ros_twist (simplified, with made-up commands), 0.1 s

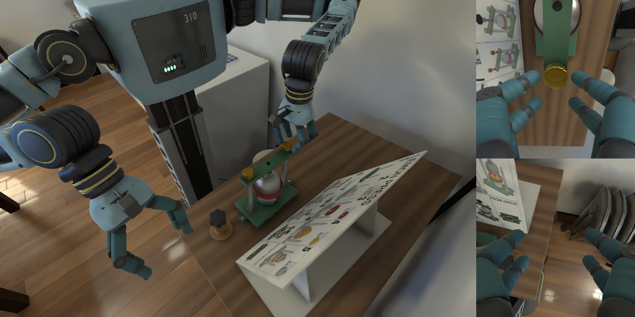R 444 -277 260, 49 10 -86, 20 -98 0, 69, tips 19 -43 131, 19 42 131, -19 43 131, -19 -42 131. L 392 125 203, 0 -1 -100, -100 0 0, 34, tips 18 25 130, 19 -25 131, -19 -25 131, -19 25 131. Base. Camera 655 -251 620, -56 40 -73, 64 76 -7

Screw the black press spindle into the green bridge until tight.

right_twist: {linear: {x: -0.020, y: 0.033, z: -0.014}, angular: {x: -0.01, y: 0.13, z: 0.44}}
right_gripper: {position: 0.069}
right_thumb: {thumb_x: 0.000, thumb_y: 0.000, thumb_z: 0.000}
right_index: {index_x: 0.000, index_y: 0.000, index_z: 0.000}
right_middle: {middle_x: 0.000, middle_y: 0.000, middle_z: 0.000}
right_ring: {ring_x: 0.000, ring_y: 0.000, ring_z: 0.000}
left_twist: {linear: {x: 0.002, y: 0.000, z: 0.053}, angular: {x: 0.00, y: 0.00, z: 0.00}}
left_gripper: {position: 0.034}
left_thumb: {thumb_x: 0.000, thumb_y: 0.000, thumb_z: 0.000}
left_index: {index_x: 0.000, index_y: 0.000, index_z: 0.000}
left_middle: {middle_x: 0.000, middle_y: 0.000, middle_z: 0.000}
left_ring: {ring_x: 0.000, ring_y: 0.000, ring_z: 0.000}
cmd_vel: {linear: {x: 0.000, y: 0.000}, angular: {z: 0.00}}
